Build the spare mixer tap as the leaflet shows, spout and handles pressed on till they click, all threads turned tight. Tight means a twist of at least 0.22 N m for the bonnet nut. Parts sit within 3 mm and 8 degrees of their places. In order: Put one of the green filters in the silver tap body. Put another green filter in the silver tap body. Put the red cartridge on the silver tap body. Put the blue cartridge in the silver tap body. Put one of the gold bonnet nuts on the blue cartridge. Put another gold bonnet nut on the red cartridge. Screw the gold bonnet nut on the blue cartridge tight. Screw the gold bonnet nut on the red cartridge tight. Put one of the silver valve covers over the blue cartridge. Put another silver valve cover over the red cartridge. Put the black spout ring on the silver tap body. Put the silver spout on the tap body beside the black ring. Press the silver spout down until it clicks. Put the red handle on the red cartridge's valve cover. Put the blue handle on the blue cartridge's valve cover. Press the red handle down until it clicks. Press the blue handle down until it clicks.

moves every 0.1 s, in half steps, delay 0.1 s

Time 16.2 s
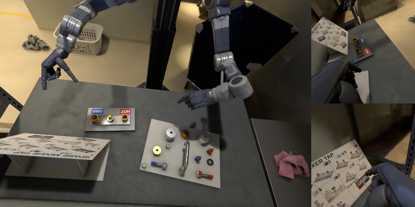C558 R417639351529568433408500461072t515488623i515605624m506544574r490540567l479539560e422630471 L561656347497597524599500511072t515512623i515395624m506456574r490460566l479461560e607639401

B543546459
B539542462
B536538466
B531534470
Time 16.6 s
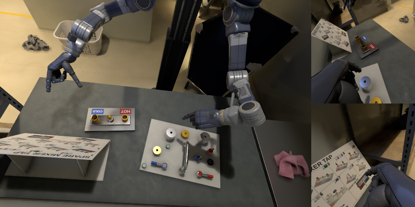C558 R422639346520568430404499473072t515488623i515605624m506544574r490540567l479539560e441630465 L565657325500597524600501498072t515512623i515395624m506456574r490460566l479461560e617639373

B525529475
B519522480
B514515487
B507508493
